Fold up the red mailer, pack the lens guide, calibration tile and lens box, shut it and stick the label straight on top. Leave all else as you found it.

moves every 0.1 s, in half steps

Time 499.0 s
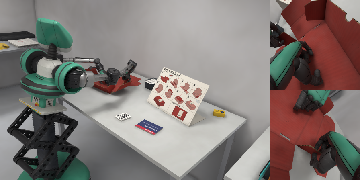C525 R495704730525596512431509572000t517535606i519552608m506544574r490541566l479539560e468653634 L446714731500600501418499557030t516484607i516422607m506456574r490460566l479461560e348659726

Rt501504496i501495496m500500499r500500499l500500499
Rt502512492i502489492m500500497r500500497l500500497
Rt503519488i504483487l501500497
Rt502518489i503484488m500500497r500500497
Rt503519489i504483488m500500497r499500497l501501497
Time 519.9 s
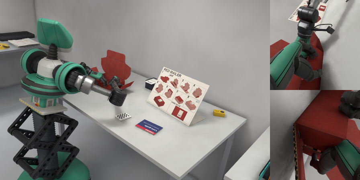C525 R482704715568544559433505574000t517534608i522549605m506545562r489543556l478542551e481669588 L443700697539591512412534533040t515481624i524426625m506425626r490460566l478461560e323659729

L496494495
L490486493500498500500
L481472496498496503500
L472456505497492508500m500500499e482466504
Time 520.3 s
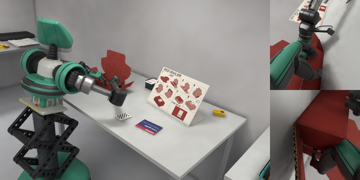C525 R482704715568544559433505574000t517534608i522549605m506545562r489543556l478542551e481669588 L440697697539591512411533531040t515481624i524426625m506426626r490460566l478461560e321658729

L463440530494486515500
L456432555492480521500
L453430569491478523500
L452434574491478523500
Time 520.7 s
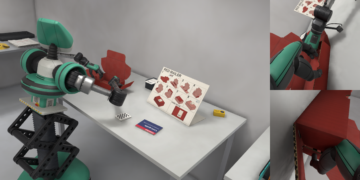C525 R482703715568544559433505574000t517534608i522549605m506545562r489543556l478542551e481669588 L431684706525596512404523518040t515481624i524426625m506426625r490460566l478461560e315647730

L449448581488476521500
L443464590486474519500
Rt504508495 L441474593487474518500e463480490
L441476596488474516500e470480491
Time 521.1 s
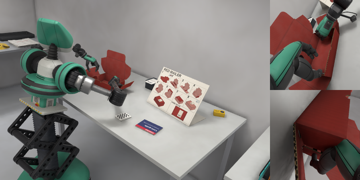C525 R482704715568544559433505574000t517534607i522549605m506545562r489543556l478542551e481669588 L419676724510599507400510499040t515481624i524426625m506426625r490460566l478461560e307642729

L442480594487474515500e470486491
L441486593488474513500
L438500593493476510500
L437514590498478506500
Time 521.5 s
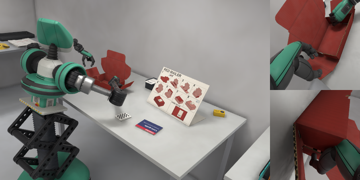C525 R482703715568544559433505574000t519534607i522549605m506545562r489543556l478542551e481669588 L406673744500600499402500480040t515481624i524426625m506426625r490460566l478461560e301641726

L435524587500478503500
L440530580502480501500
L460546555500486500500
L483562527500492500500
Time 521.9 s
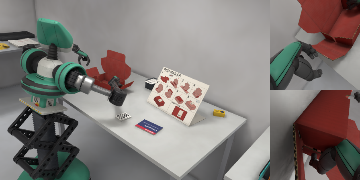C525 R482703715568544559433505574000t519534607i522549606m506545562r489543556l478542551e481669588 L395680760500600499406499467040t515481624i524426625m506426625r490460566l478461560e294643724

L498576506
L508580496e498512499
L513580489e506512502
Ri499497499 L517570487e508512503
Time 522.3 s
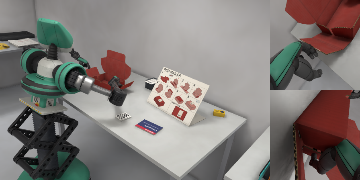C525 R482703715568544559433505574000t519534607i522549605m506545562r489543556l478542551e481668588 L396696760499600499406499466040t515481624i523426625m506426625r490460566l478461560e294646723

L524550480500504500500
L533526475501508498500
L534508473502512497500
L531498478502518494500
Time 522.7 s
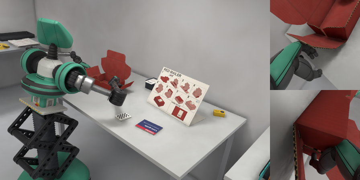C525 R482704715568544559433505574000t519534607i521550606m506545562r489543556l478542551e481668588 L401704755500600500404500471040t515481624i523426625m506426625r490460566l478461560e297648725

L525486486504524488500
L517480493504530481500
L512480497504530478500
L512480497501530474500
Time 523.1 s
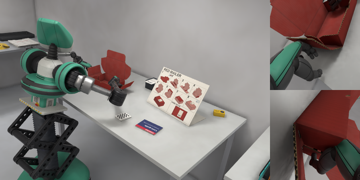C525 R482703715568544559433505574000t519534607i521550606m506545562r489543556l478542551e481668588 L406700753512599501401512490040t515481624i523426625m506426625r490460566l478461560e297649725

L515482496500530473500
L516484494500530473500
L519488494499530474500
L519490494498530476500
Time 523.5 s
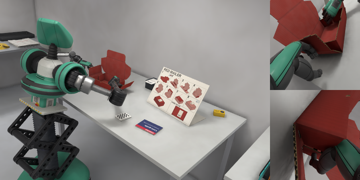C525 R482703715568544559433505574000t519534607i521550606m506545562r489543556l478542551e481668588 L410697752531595496406531511040t515481624i523426625m506426625r490460566l478461560e297652724

L522490494495530477500i501499500
L523488492495532477500
L526488491494532478500
L527490490492532480500e551524512
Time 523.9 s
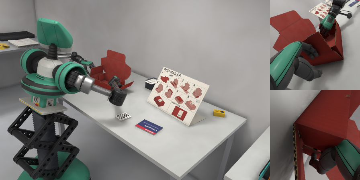C525 R482703715568544559433505574000t519534607i521550606m506545562r489543556l478542551e481668588 L415694750544588483417547530040t515481624i524427625m506426625r490460566l478461560e304659726

L531492488491534481500e561522512
L534494487491534481500
L537496482492532487500i500497501
L540502479494528491500e573526501
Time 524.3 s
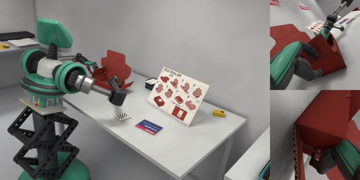C525 R482703715568544559433505574000t519534607i521550606m506545562r489543556l478542551e481668588 L421692747549581468431558543040t515481624i524427625m506426625r490460566l478461560e317663727

Rt501508496i499497499 L538506478496520495500
L534514477500510500500i500496500
L527518480507504507500i500495500
Ri500498499 L520522482513500512500
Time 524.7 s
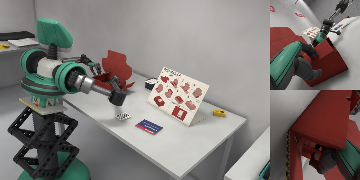C525 R482703715568544559433506574000t519534607i520549606m506545562r489543556l478542551e481668588 L428693742546580461439560551040t515481624i524425625m506427624r490460566l478461560e327666727

Rt500508496 L515522486522498518500
L511520488528496523500i500501500m501498502
L507518490534496525500i500502500m501499502
L503518492535498523500
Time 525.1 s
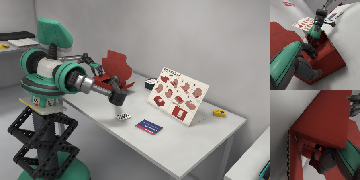C525 R482704715568544559433506574000t519535607i520549606m506545562r489543556l478542551e481669588 L431697740535591478431541560042t515481624i524424625m506424625r490460566l478461560e326662728

L503518492535498520500i500502500
L503518492537500517500m500502500e495470506
L503514492538500515500
Rt500507496 L502514494537502514500i500503500
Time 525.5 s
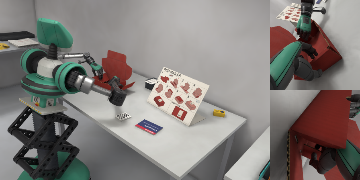C525 R482704715568544559433506574000t519535607i520549606m506545562r489543556l478542551e481668588 L431700739524597500428518566041t515481624i524424625m507425626r490460566l478461560e325656730

L502512494530502509500
L501508496521502505500m500500499
L498506499512502504500
hold
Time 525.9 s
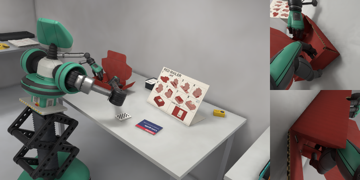C525 R482704715568544559433506574000t519535607i520549606m506545562r489543556l478542551e481668588 L431702739519596519428500569040t515481624i524425625m507426625r490460566l478461560e325654730

hold
Ri501497498 L497510500508504503500t500498500i500501500m500502500
L494516501517506507500t500496500i500503500l501500499
Rt499507496 L496516499523506509500t501493499i499504499m500503499r500500498l501500498
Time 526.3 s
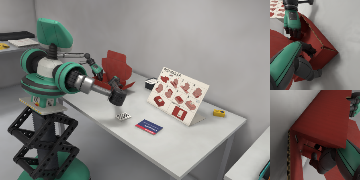C525 R482704715568544559433506574000t519535607i520549606m506545562r489543556l478542551e481668588 L430704739517595525430494571038t515479624i524425625m507427625r490460566l479461560e325654730

L498512499523504509500t500493499i499505499m500503499
L501512498521502508500i500505499r500500498l500500498
L500514500521502508500t500497500i500504500m500502500r500500498
L498514499521502508500t500498500l500499499
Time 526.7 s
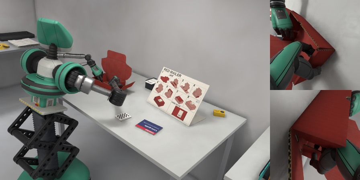C525 R482704715568544559433505574000t518535607i520549606m506545562r489543556l478542551e481668588 L430706739512591539432479570028t515472623i523429625m507430624r490460564l479461557e327652730

L498512499520502510500t500505501i500501501m500499501r500500502l500500502e510486503
L498508499513502507500r500500502l500500502
Lt500505501i501502500r500500502
L498504503502500501500t500502500r500500501l500500501
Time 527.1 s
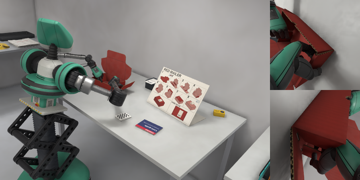C525 R482704715568544559433505574000t518535607i520550606m506545562r489543556l478542551e481669588 L430707739509587548434470568033t515477624i523428626m507429625r490460565l478461559e328650731

hold
Li501502500
Lt500497500i500501500m500502500
Lt500495500i500501500m500505500
L498504503i500499500
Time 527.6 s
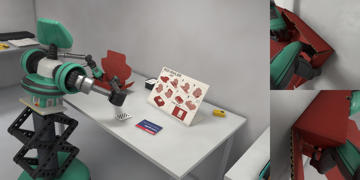C525 R482704715568544559433505574000t518535607i520550606m506545562r489543556l478542551e481669588 L430707739509587548434469568031t515475624i524428625m507431625r490460566l478461560e328650731

L496504505t500496500i501500500m500505500
Lt500499500i500501500m500501500
L495504504t500494499i500504500m499504499r500500499l501500499
L495502504r500500498l501500498
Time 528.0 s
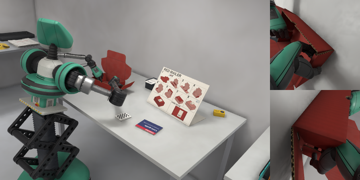C525 R482704715568544559433505574000t518535607i520550606m506545562r489543556l478542551e481669588 L429707739509587548434469568028t515473624i524428625m506432626r490460566l479461559e328650731

L496502505i500504499
L496502505t500494498i500504499m500504498r500500498
L496502505t500493498i500505499l500500499
L495500504t500492498m500505498r500499498
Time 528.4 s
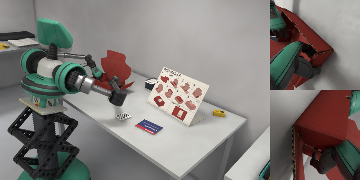C525 R482704715568544559433505574000t518535607i520550607m506545562r489543556l478542551e481669588 L429707740509587548434469568027t515472624i524428625m506433625r490460563l479461557e328650731

Lt500491498i499506499m500506498l500499499
L498498503
L498498503t501489497i499508499m500507498l500500499
L498498503
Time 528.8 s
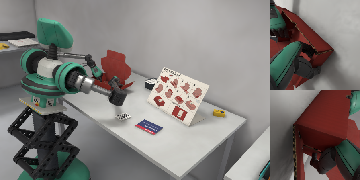C525 R482704715568544559433505574000t518535607i520550607m506545562r489543556l478542551e481669588 L429707740509587548434469568026t515471624i523428625m506433625r490459562l479460556e327650731

L496498502t501487496i500509498m500509497r500500499l500500499
L498498503t501485496i499510498m500509497
L498498503
Lt501484495i499510498m500509497r500500499l500500499
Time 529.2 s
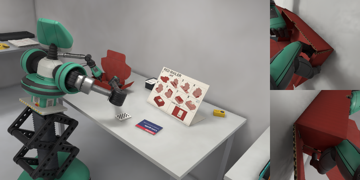C525 R482704715568544559433505574000t518535607i520550607m506545562r489543556l478542551e481669588 L428707741509587548434469568022t515469624i523431625m506435625r490459561l478460555e327650731

Lt501483495i499510498m500510497r499499498l500499498
Rt500506497i500495497 Lt501482494i499511497m500510496
Lt501481493m500510496r500499498l500499498
Lt501480493i499510497m499510496r500499498
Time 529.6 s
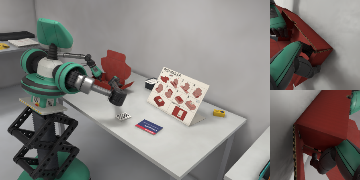C525 R482704715568544559433505574000t517535607i519550607m506545562r489543556l478542551e481669588 L428707741509587548434469568016t515467623i523434624m507438624r490458559l478459553e327650731

hold
Lt501479493i499509498m499510497r500500498l501500499
Lt502479492i499510498m500510497r500500499
Lt502478491i499510497m500510496
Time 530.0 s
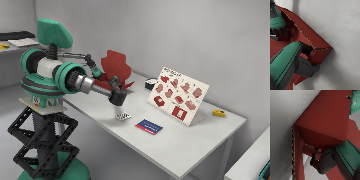C525 R482704715568544559433506574000t517535607i520550607m506545562r489543556l478542551e481669588 L428707741509587548434469568008t515463623i523438624m506442624r490457557l479459552e327650731

Lt502477490i499510497m500510495
Lt502475489i499510497m499510495
Lt502475489m499510496
Lt502473488i499510497m499511496
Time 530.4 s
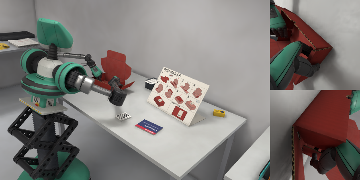C525 R482704715568544559433506574000t517535607i520550607m506545562r489543556l478542551e481669588 L428707741509587548434469568005t516463623i522441624m506444624r490457557l479459552e327650731

Lt502472487i499511496m500512495
Lt502470486i499512496m500513494
Lt502469485i499513495m499513493
Lt501468484i498513495m498514493r500500499
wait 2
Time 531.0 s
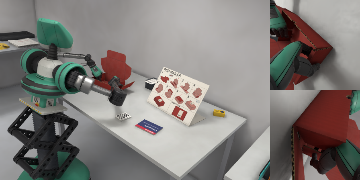C525 R482704715568544559433506574000t517535607i520550607m506545562r489543556l478542551e481669588 L428707741509587548434469568005t516462623i523441624m506444624r490458556l479459552e327650731

hold
Lt501468483m499514492r500499499l500499499
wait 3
L500500500t499480491i499508497m498509495
L500498500t500496499i500501500m499502500
L503492500497500498500t500501500i500499500m500499500
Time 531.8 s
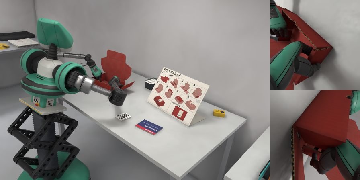C525 R482704715568544559433506574000t517535607i520550607m506545562r489543556l478542551e481669588 L428707741509587548434469568006t517463623i523441624m508443624r490457556l478458551e327650731

L504484501491500491500t500501500i500499500m500498500
L502480501484500484500t500501500i500498500m501497500
R497502500 L498482503481500479500t499501499i500497500m501497500
L496490505476500475500t499506499i500494500m500493500r500502502l500502502
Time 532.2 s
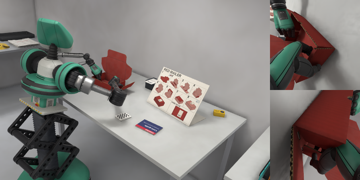C525 R482704715568544559433506574000t517535607i520550607m506545562r489543556l478542551e481669588 L429703741518590539431483571012t517467624i523438624m509441624r490457556l478458551e323651731

Rt499506497i501495496 L496498505476500475500t498507500i500495501r500501504l500501503
L496504505484500484500t498506501i500497501m499495501r500502507l501502506
L498508503t499502501i500500501m498498501
Lr500500504l500500503
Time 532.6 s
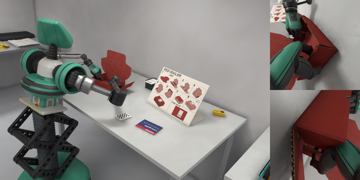C525 R482704715568544559433506574000t517535607i520549606m506545562r489543556l478542551e481669588 L428704741529591528430500572025t515473624i523434625m507434625r490459562l479460556e318655730

Lr500500502l500500502
Lr500500502l500500502
Ll500501502
Lr500501501
Lr500501501
L501500498r500501501
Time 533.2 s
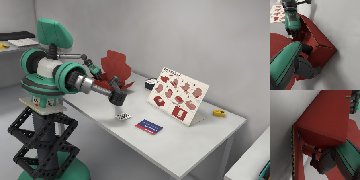C525 R482704715568544559433506574000t517535607i520549606m506545562r489543556l478542551e481669588 L428704741529591529430500572024t515473624i523434626m506434625r490460565l478461559e318655730

hold
Lr499500501
hold
hold
L503504500
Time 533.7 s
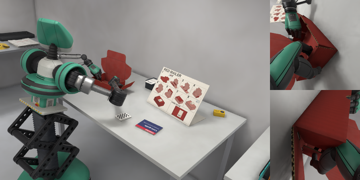C525 R482704715568544559433506574000t517535607i520549606m506545562r489543556l478542551e481669588 L429704741529591529430500572024t515473624i523434626m506434625r489460566l478461559e318655730

L503510500l501500500
L501514498
L500518500r501499502
L501524498r501499503
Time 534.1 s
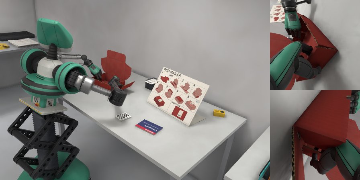C525 R482704715568544559433505574000t517535607i520550606m506545562r489543556l478542551e481669588 L429705741530591529430500572024t515473624i523434626m506434625r490460564l479461559e319656730

L500528497
L498532499
L497534498
L497536498r500500507
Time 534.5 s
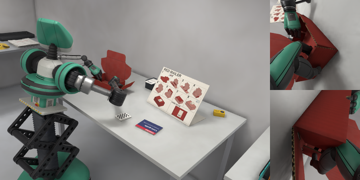C525 R482704715568544559433505574000t517535607i520550606m506545562r489543556l478542551e481669588 L430705741531591530430500572024t515473624i523434626m506434625r490459561l479461559e319656729

L497538498r500501508
hold
L494538498r500500511
hold
Lr501499512
Lr501499513
R502502504500500500500
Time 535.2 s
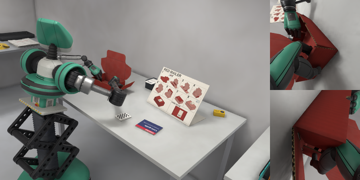C525 R482704715568544559433505574000t517535607i520549606m506545562r489543556l478542551e481669588 L430705741531590530430500572024t515473624i523434626m506434625r490460561l479461559e319656729

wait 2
Lr500498513
R502504504500500500500
Lr500498514
hold
Lr499498515
Rt500504498i501497497 Lt500501500i501499500m500499500r499497515
Rt500501499i500499499 L497538498
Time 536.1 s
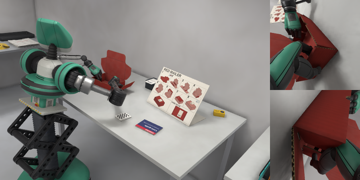C525 R482704715568544559433506574000t517534607i520549606m506545562r489543556l478542551e481669588 L430705741531590530430500572024t515473624i523434626m506434625r490462564l479461559e319656729

Rt500499500i500501500 L497532498i500499500m500499500r500496515
Rt500499500 L500528497
R503500502t500498500i500502501 L500526497
R500494500t500497500i499503501 L501522496r499496513
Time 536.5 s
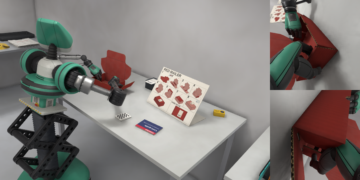C525 R482704715568545558433506574000t517533607i520550606m506545562r489543556l478542551e481668588 L429705741531590530430500571026t515474624i523433626m506433625r491461567l479461559e318656729

R498482496503500500500t500494499i499509500m500500502r500499502l500499501 L501518496
R495470494t500489499i498515501m500499506r500499504l500499504 L502512497
R494462491t499489501i498515501m500499505l500499503 L502502497
R493460490499500502500t500495500m500500506r500499506l501499505 L503488500r499496508
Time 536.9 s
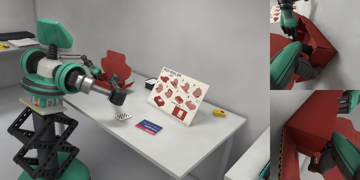C525 R481698713568544559433505574018t517522607i518565607m506544567r490542559l478540554e482667586 L429705740529591529430500572026t515474624i523433626m506433625r490458578l479461559e319656729

R492460487495500506500t500501499m500500506l501500503 L502462504496498502500r500500497
R490464480488504516500t501504499r500499505l500501503 L499450502491494509500r500502492
R489466477482506524500i500501500m500499503r500500502l500500502 L502446501485490514500r501503491
R490468476480506528500t500502500r500500502 L508446499480486518500
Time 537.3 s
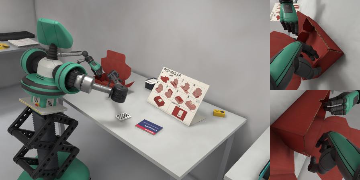C525 R478691709564555554434503575018t517524606i517569608m506544573r490540565l478540558e484660585 L429696740523594524428500569026t515474624i523433626m506433625r490459572l479461559e321653730

R491470474479506529500m500500501 L521452491476486522500r500500496e553470506
R491470474478508531500 L545462471475492524500r500500498e580474501
R493470475478508531500l501500501 L565478453475496521500r500500498e598482494
R495472479479508529500 L572510448477498518500r500500498e598498487
